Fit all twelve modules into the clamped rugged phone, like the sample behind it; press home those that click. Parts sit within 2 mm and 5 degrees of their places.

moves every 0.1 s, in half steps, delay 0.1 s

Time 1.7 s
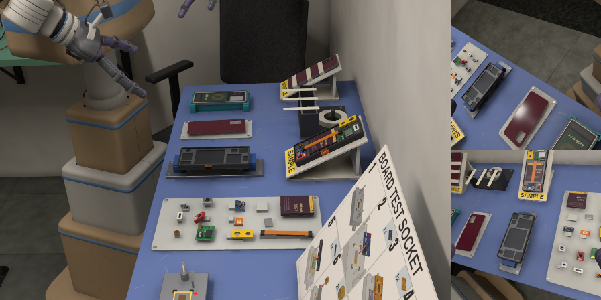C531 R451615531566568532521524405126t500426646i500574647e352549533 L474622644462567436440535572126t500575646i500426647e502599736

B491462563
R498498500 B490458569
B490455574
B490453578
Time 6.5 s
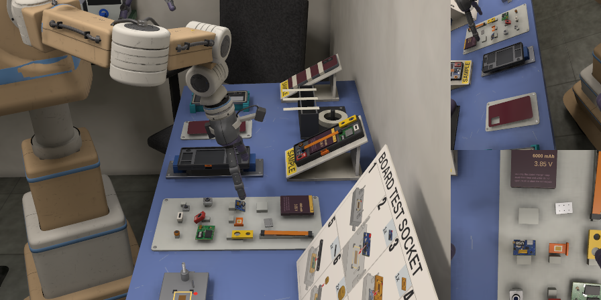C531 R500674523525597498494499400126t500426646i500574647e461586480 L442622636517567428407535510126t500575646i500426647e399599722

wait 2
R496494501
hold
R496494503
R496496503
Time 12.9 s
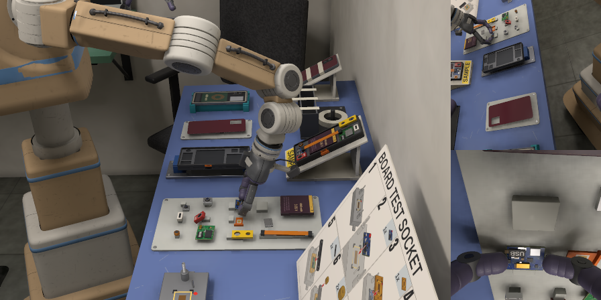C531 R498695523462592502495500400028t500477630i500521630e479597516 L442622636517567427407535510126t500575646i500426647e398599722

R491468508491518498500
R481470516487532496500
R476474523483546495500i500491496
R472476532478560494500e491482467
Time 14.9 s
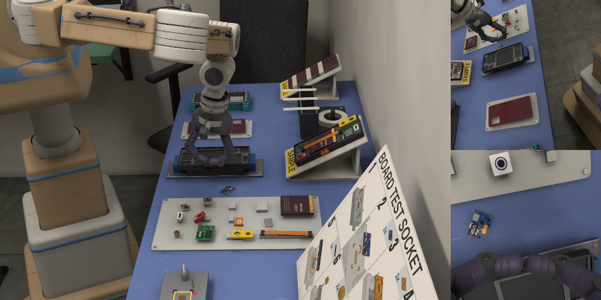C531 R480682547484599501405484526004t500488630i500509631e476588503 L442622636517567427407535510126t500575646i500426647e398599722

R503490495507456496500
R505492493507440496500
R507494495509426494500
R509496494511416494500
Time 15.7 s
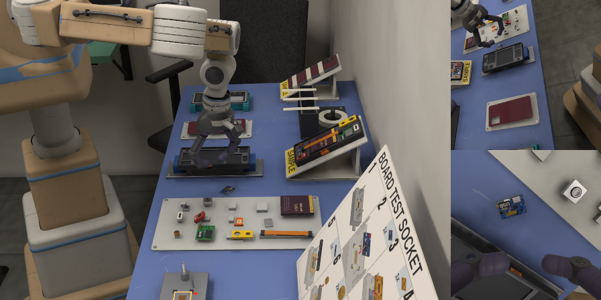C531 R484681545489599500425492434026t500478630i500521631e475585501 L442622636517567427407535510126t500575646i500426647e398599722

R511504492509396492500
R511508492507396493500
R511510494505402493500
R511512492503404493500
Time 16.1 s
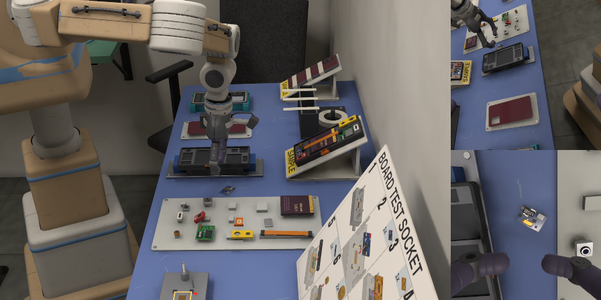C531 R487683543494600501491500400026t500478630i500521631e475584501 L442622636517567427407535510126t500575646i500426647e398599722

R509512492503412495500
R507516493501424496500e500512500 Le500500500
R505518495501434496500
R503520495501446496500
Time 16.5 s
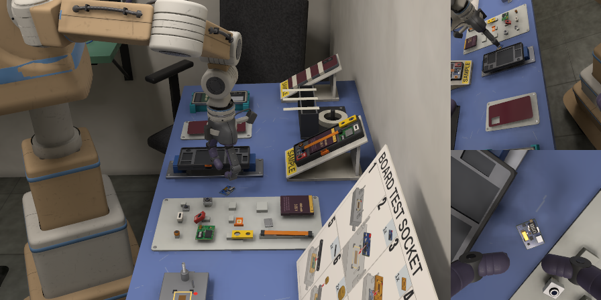C531 R489686542498600500553501415026t500478630i500521631e475585501 L442622636517567427407535510126t500575646i500426647e398599722

R504522497501456496500
R502522498500468498500
R500522498500482500500
R500516500500492500500
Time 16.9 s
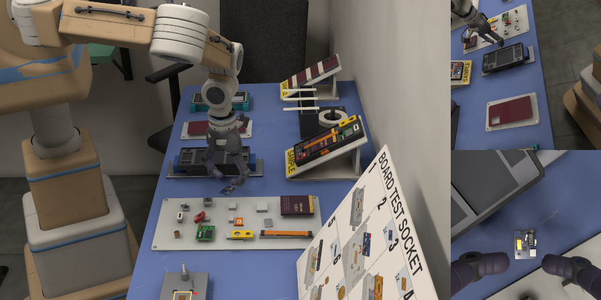C531 R490692541500600500578500437026t500478630i500521631e476587502 L442622636517567427407535510126t500575646i500426647e398599722

hold
hold
R496498501502500498500
hold
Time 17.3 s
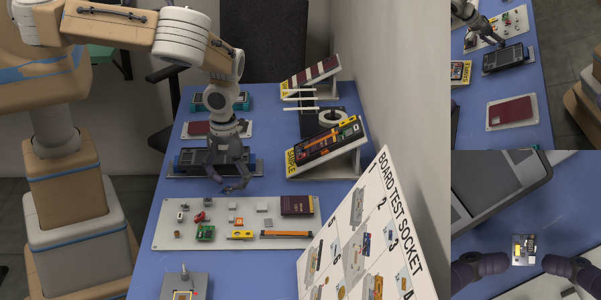C531 R491694541499600500580500440026t500478630i500521631e476589503 L442622636517567427407535510126t500575646i500426647e398599722

hold
R498504498
R496512501
R496514501
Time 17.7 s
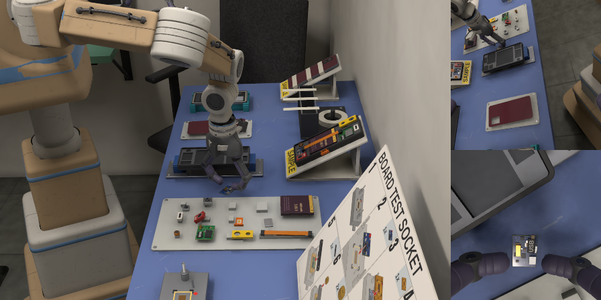C531 R490695541500600500580500440026t500478630i500521631e476589502 L442622636517567427407535510126t500575646i500426647e398599722

R498512500
hold
hold
hold
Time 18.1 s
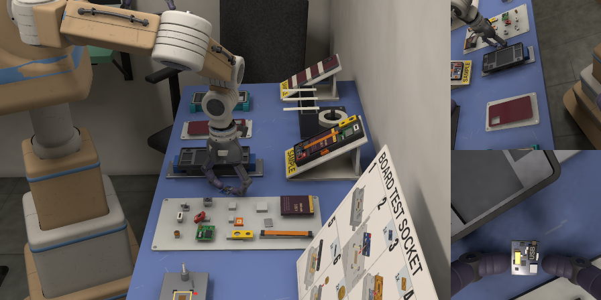C531 R490698541500600500580500440026t500478630i500521631e476591503 L442622636517567427407535510126t500575646i500426647e398599722

hold
hold
R498498500
R500498500
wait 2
Rt500502500i500499500
Rt500506500i500495500
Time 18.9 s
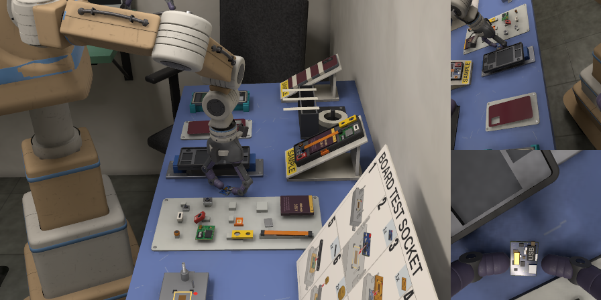C531 R491698541500600500580500440025t500479630i500521631e476591503 L442622636517567427407535510126t500575646i500426647e398599722

hold
Ri500495500
Rt500499499i500498499
Rt500501498i500495497
hold
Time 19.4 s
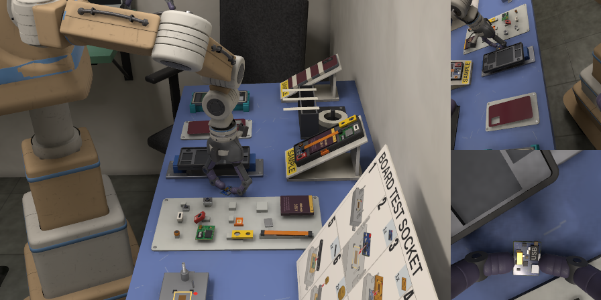C531 R491698541500600500580500440019t500482630i500518631e476591503 L442622636517567427407535510126t500575646i500426647e398599722

R496490501t500503499i500495498
R496480499
R496466501500506500500t500504499i500495499
R493456505500516500500t500505498i500494498
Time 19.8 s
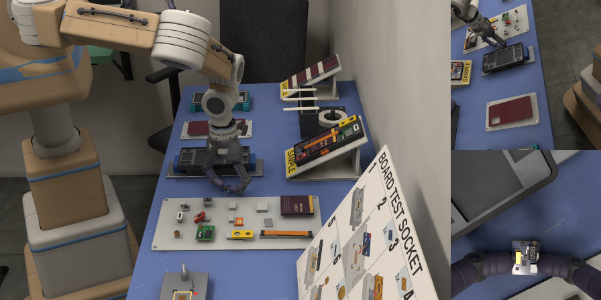C531 R490696541500600500580500440018t500482630i500517630e476590502 L442622636517567427407535510126t500575646i500426647e398599722

R488452513500532500500i500492497
R481456518500550502500t500505497i500491496
R476462523500566502500
R471468526500578500500e507490513
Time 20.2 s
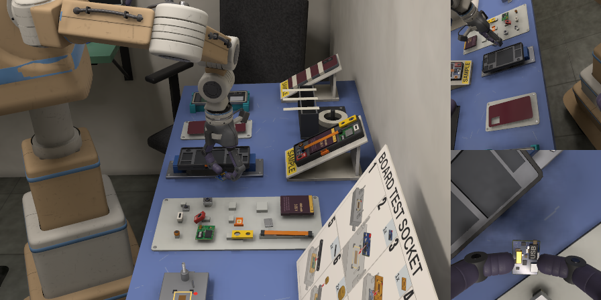C531 R488687543500600501565500424018t500482630i500517631e475586501 L442622636517567427407535510126t500575646i500426647e398599722

R467474529498590500500e511492522
R464476534500600502500e511498524
R462482536500606502500e511504526
R462486536500610500500e513506532
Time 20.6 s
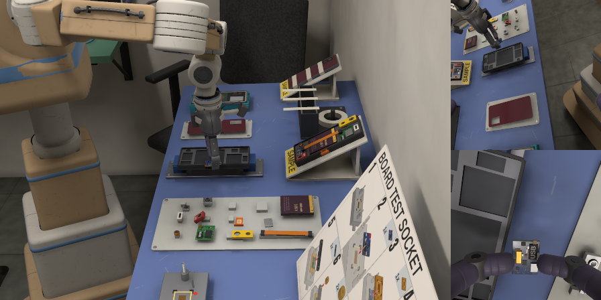C531 R482682549500600500508500400018t500482630i500517631e476584503 L442622636517567427407535510126t500575646i500426647e398599722

R464492534500606500500e513508536
R464494534500606502500
R464498534500600502500
R465502531500596502500
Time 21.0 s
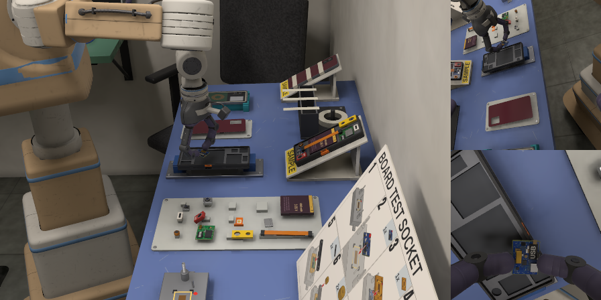C531 R475680557501600500435501424018t500482630i500517631e478586510 L442622636517567427407535510126t500575646i500426647e399599722

R471506526500584500500
R474508524500574500500e507502537
R480508520500562502500e505494538
R483510516500548502500e504500528
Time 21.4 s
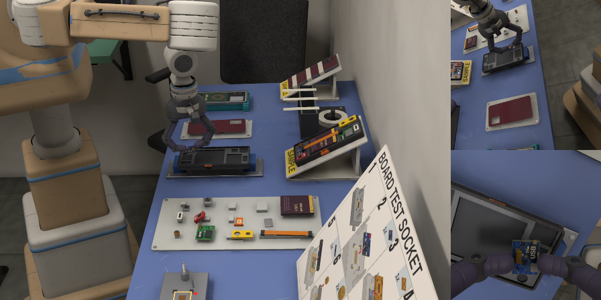C531 R469682563500600500403500477018t500482630i500517631e480588517 L442622636517567427407535510126t500575646i500426647e399599722

R486512511500534500500
R491512504500522500500
R494510501500512500500
hold
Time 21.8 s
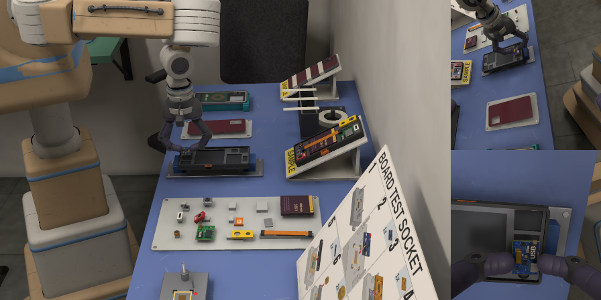C531 R466684566500600500400500504018t500482630i500517631e481589522 L442622637517567427407535510126t500575646i500426647e398599722

hold
hold
R500500500
R502502500
R500504500500498502500
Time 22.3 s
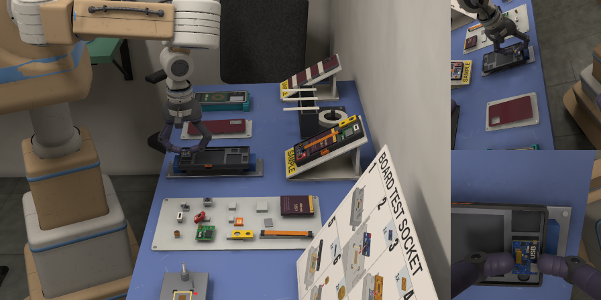C531 R466685566500600500400500505018t500482630i500517631e481590522 L442622637517567427407535510126t500575646i500426647e398599722

R498506498
R498504498500500500500
R498502498
hold
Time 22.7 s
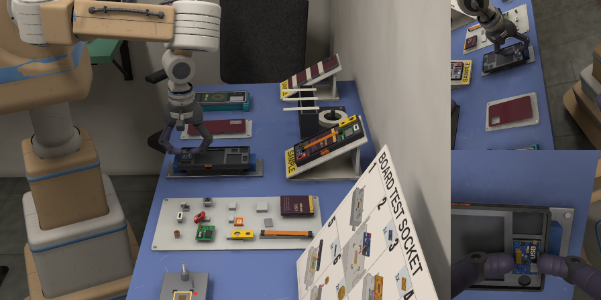C531 R467687566499600500400499505018t500482630i500517631e481591522 L442622636517567427407535510126t500575646i500426647e398599722

hold
Rt500504498i500493497
Rt500502499i500498499
Rt500499500i500501500
Rt500497500i500503500
Rt500494500i500506500
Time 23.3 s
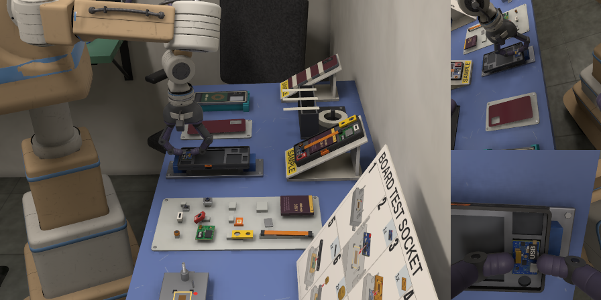C531 R467687566499600500400499505018t500482630i500517630e481591522 L442622636517567427407535510126t500575646i500426647e398599722

Rt500491500i500512500
Ri500512500
Ri500511500
Ri500504500
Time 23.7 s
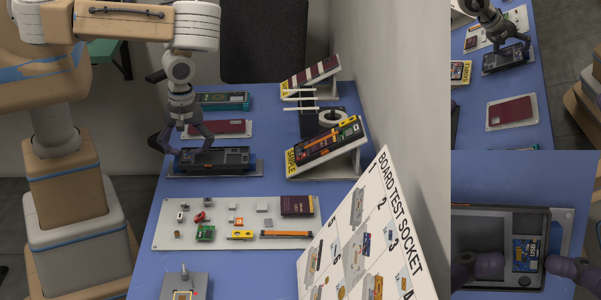C531 R467687566499600500400499505036t500474630i500526630e481591522 L442622636517567427407535510126t500575646i500426647e398599722

Ri500499500
R498496500i500497500
R498490500i500497500
R500482498
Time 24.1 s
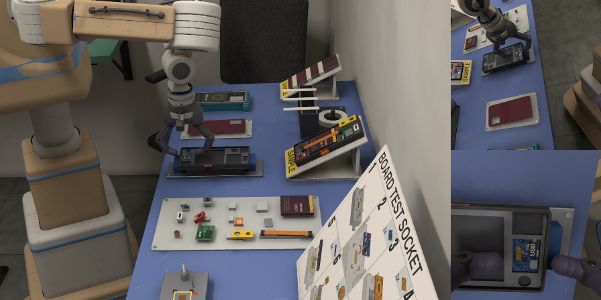C531 R467687566499600500400499505040t500472630i500529630e481591522 L442622636517567427407535510126t500575646i500426647e398599722

R500480488
R501482475
R506484456500502500500
R510486437
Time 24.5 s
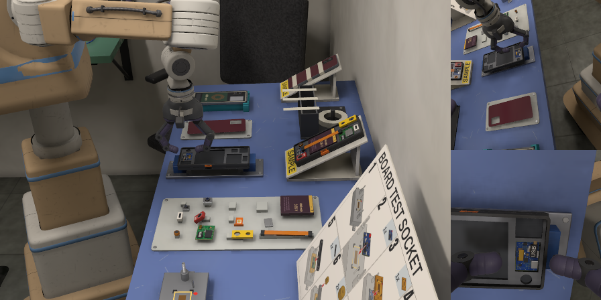C531 R467683562499600500400499505039t500472630i500527630e481589519 L442622637517567427407535510126t500575646i500426647e398599722

R513490422500502500500
R517494409
R517496399500502500500
R518498395500504498500
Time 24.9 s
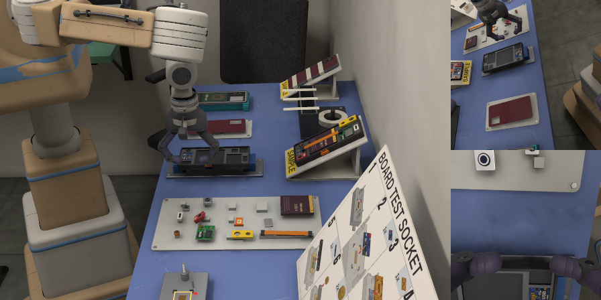C531 R471682545499600500400499506039t500472630i500527630e475587501 L442622636517567427407535510126t500575646i500426647e398599722

R518502395e439492410
R520504394
R517506401500502500500
R515508409
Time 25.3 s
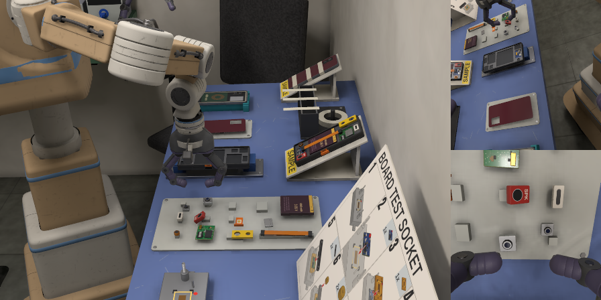C531 R475683523500600501400500508039t500472630i500527630e461586481 L442622636517567427407535510126t500575646i500426647e398599722

R516512415498502498500
R512514428498502498500
R510518439
R507520454
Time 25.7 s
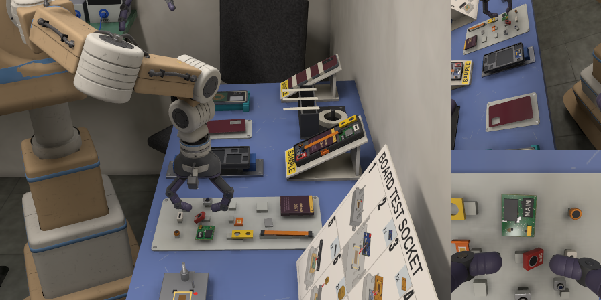C531 R478686506499600501401499510039t500472630i500527630e450588471 L442622636517567427407535510126t500575646i500426647e398599722

R502522469
R501520484500502498500
R499510494
hold
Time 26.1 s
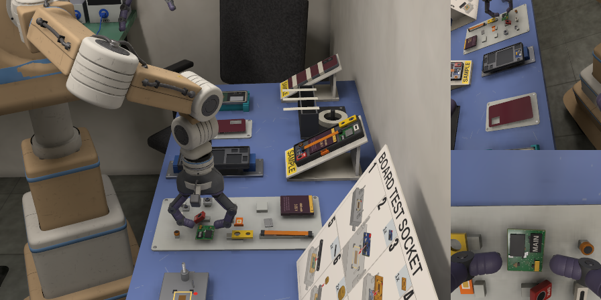C531 R479691499500600500401500511039t500472630i500527630e448589469 L442622636517567428407535510126t500575646i500426647e398599722

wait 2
R498498500
hold
R496504503
R495510505
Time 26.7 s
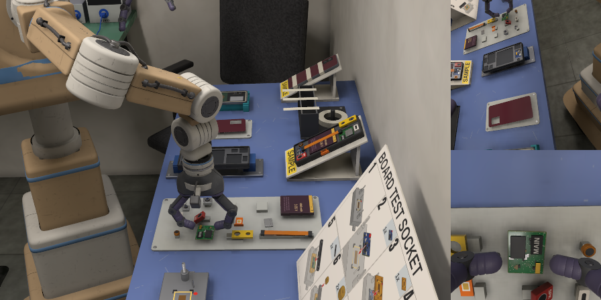C531 R479692499500600500401500511039t500472630i500527630e448589469 L442622636517567428407535510126t500575646i500426647e398599722

R496512503
R498510502
R496504501
hold
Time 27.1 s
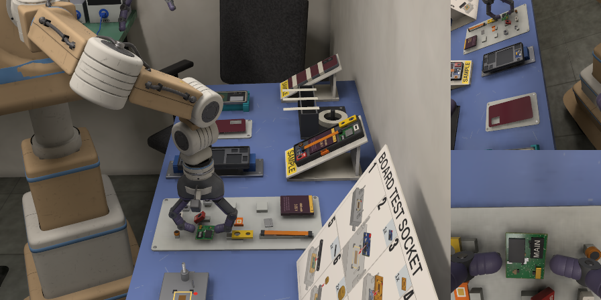C531 R479694500500600500401500511039t500472630i500527630e449590470 L442622636517567428407535510126t500575646i500426647e398599722

hold
hold
Rt500505500i500495500
hold
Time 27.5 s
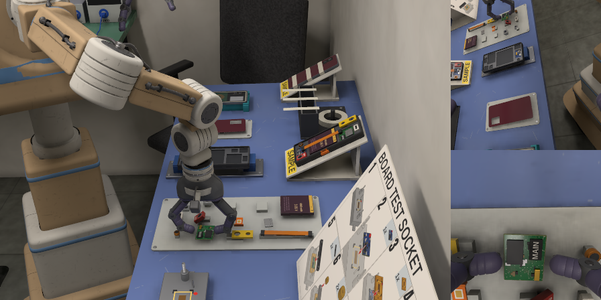C531 R479695500500600500401500511038t500472630i500527630e449590470 L442622636517567428407535510126t500575646i500426647e398599722

R498498500
Rt500502500i500495500
Rt500499499i500497499
Rt500501499i500495498
R498494500
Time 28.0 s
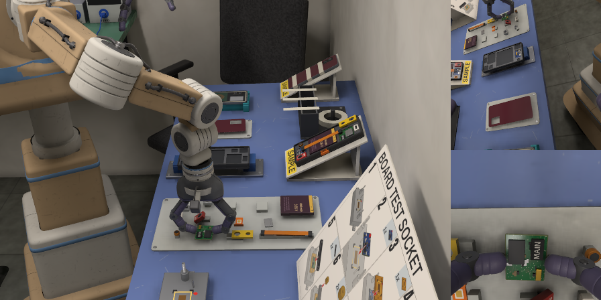C531 R479695500500600500401500511031t500475630i500523630e449590470 L442622636517567427407535510126t500575646i500426647e398599722

R498486500t500503499i500495498
R500474508t500504499i500495499
R502464520
R508462539498498500500t500505498i500493498
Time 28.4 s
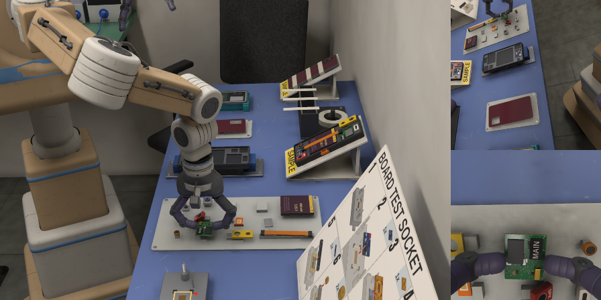C531 R479691501500600500401500511030t500476630i500522630e448589470 L442622636517567428407535510126t500575646i500426647e398599722

R512464561t500506498i500492497
R518470578500498500500i500491497
R522476591500498500500
R524482601500496502500
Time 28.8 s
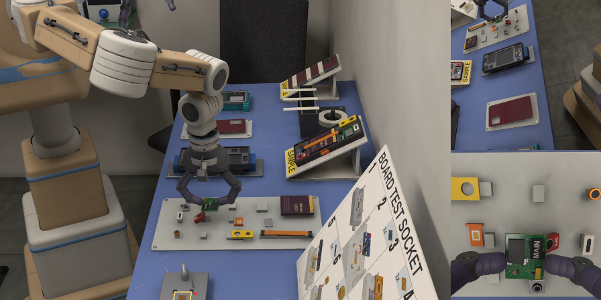C531 R483685514500600500400500510029t500476630i500522631e455588475 L442622636517567428407535510126t500575646i500426647e398599722

R523486607
R524490609500498500500
R523492606502498500500
R524496599502496500500
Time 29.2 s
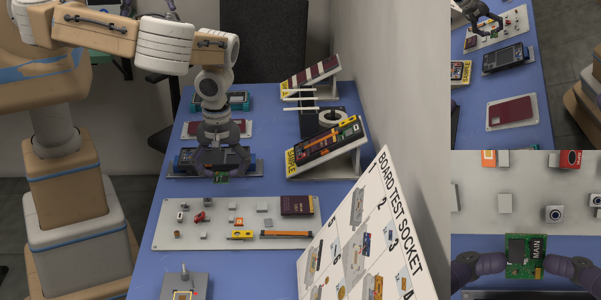C531 R489683537500600500400500508029t500476630i500522631e470587491 L442622636517567428407535510126t500575646i500426647e398599722

R521500587
R517504576
R512506561500498498500
R509508543
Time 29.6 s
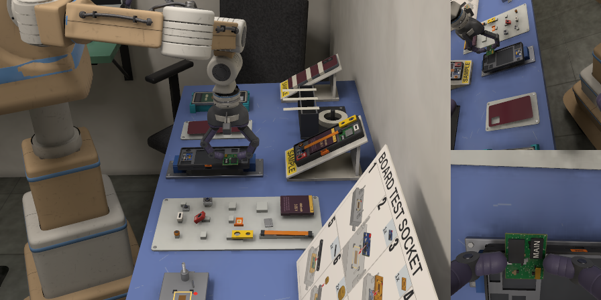C531 R493684555499600500400499506029t500476630i500522631e478589508 L442622636517567428407535510126t500575646i500426647e398599722

R505508527
R501506514
R499502504
hold
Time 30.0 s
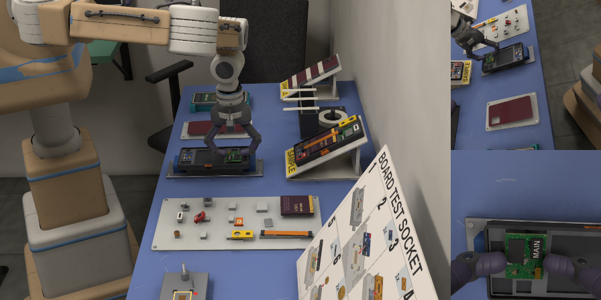C531 R495686560500600500400500505029t500476630i500522631e480590516 L442622636517567427407535510126t500575646i500426647e398599722

hold
R498498498500500502500
R498502498
R498504498500500502500
R498502498
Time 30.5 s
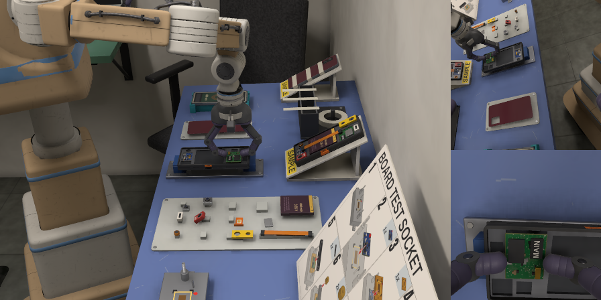C531 R495686560499600500400499505029t500476630i500522631e480591516 L442622636517567427407535510126t500575646i500426647e398599722

R498500500
R498500500
hold
hold
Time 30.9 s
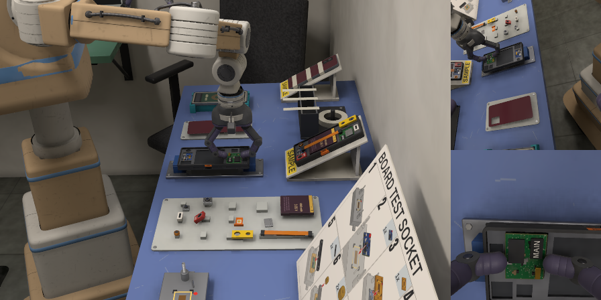C531 R495687560499600500400499505029t500476630i500522631e480591516 L442622636517567427407535510126t500575646i500426647e398599722

hold
R496496499500498502500
R496496499502498502500
R498496498502500502500
R498498498502500502500
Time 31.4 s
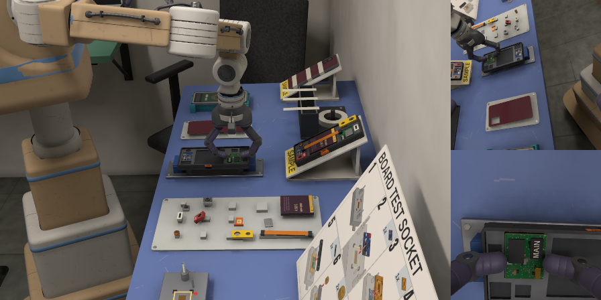C531 R495687560498600501400498504029t500476630i500522631e480591516 L442622636517567427407535510126t500575646i500426647e398599722

hold
R498498500
R498498500
hold
hold
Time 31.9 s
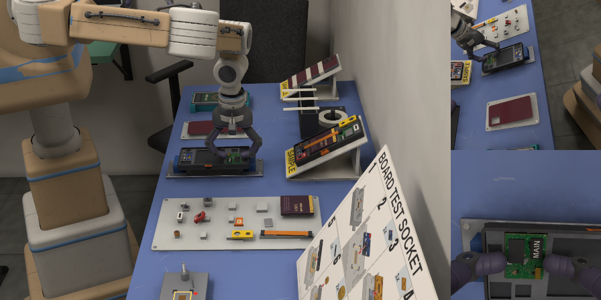C531 R495687560497600502400497504029t500476630i500522631e480592515 L442622636517567427407535510126t500575646i500426647e398599722

Rt500503499i500495498
Rt500500499i500499500
Rt500498500i500502500
Rt500496500i500504500
hold
Ri500503500
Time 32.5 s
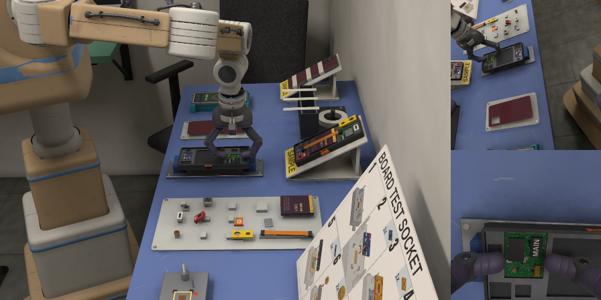C531 R495687560497600502400497504033t500474630i500524631e480592515 L442622636517567427407535510126t500575646i500426647e398599722

hold
hold
R498494498e501490504
R498486498
R494482491
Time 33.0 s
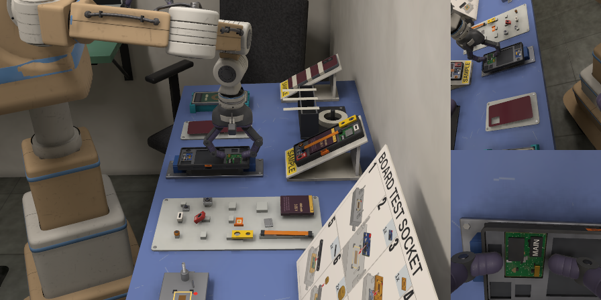C531 R495687560497600502400497504037t500473630i500526631e480591515 L442622636517567427407535510126t500575646i500426647e398599722

R487478476t500501500
R477482454500498500500
R466488429500496498500
R460494412500496498500
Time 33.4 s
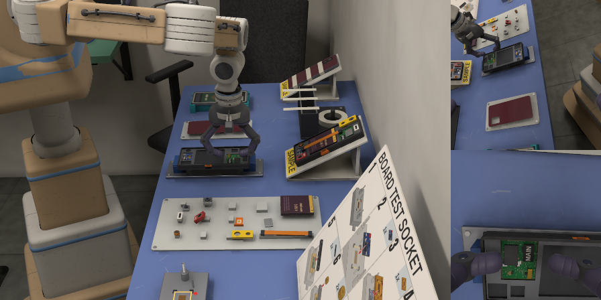C531 R492684555497600502400497504037t500473630i500526631e478588509 L442622637517567427407535510126t500575646i500426647e398599722

R457500407500496498500
R458508411498498498500
R460516420498498498500
R470520441498498498500
